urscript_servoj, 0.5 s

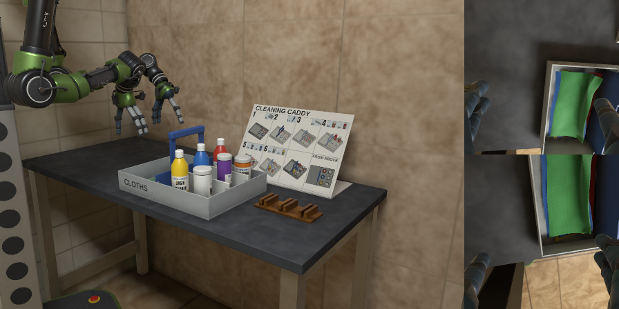R joints -21 -23 128 33 -99 98, 291 -93 199, 9 -10 -99, 33 -94 12, 126, tips 0 -73 146, 12 72 147, -12 72 147. L joints -19 0 105 35 -74 128, 480 10 204, 7 -10 -99, 33 -94 12, 126, tips 0 75 145, 12 -71 147, -12 -71 147. Torso joints 838. Base. Camera -120 -1447 489, 51 82 -26, 85 -53 0
servoj([-0.3730, -0.4009, 2.2267, 0.5806, -1.7264, 1.7058]) # right
rq_move(0) # right
set_thumb([0.000, -0.073, 0.146]) # right
set_index([0.012, 0.072, 0.147]) # right
set_middle([-0.012, 0.072, 0.147]) # right
servoj([-0.3273, 0.0052, 1.8299, 0.6166, -1.2925, 2.2282]) # left
rq_move(0) # left
set_thumb([0.000, 0.075, 0.145]) # left
set_index([0.012, -0.071, 0.147]) # left
set_middle([-0.012, -0.071, 0.147]) # left
set_torso([0.838])
set_base([0.000, 0.000, 0.0000])

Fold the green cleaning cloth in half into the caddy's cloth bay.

servoj([-0.5719, -0.4264, 2.2803, 0.5863, -1.6056, 1.8601]) # right
set_thumb([0.000, -0.075, 0.145]) # right
set_index([0.012, 0.074, 0.146]) # right
set_middle([-0.012, 0.074, 0.147]) # right
servoj([-0.1511, -0.0896, 1.9860, 0.6304, -1.4630, 2.1199]) # left
set_index([0.012, -0.073, 0.147]) # left
set_middle([-0.012, -0.073, 0.146]) # left
set_base([0.000, 0.000, 0.0002])
